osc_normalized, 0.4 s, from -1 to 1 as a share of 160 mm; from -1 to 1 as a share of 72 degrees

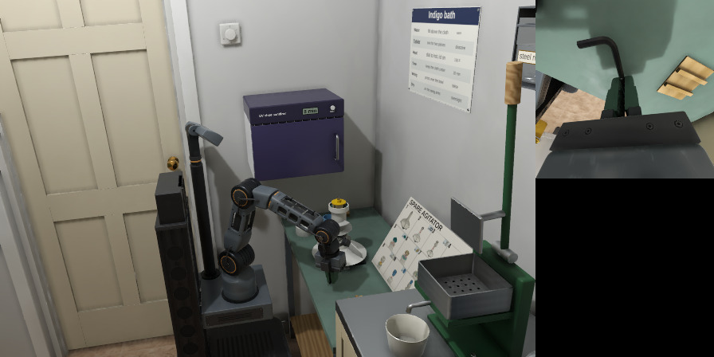R 384 -274 50, 9 0 -100, 74 -67 6, 6. Base. Camera 8 -1577 963, 12 93 -36, 99 -15 -6

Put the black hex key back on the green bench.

[-0.068, -0.038, -0.148, -0.004, 0.077, -0.033, 1.00, 0.000, 0.000, 0.000]
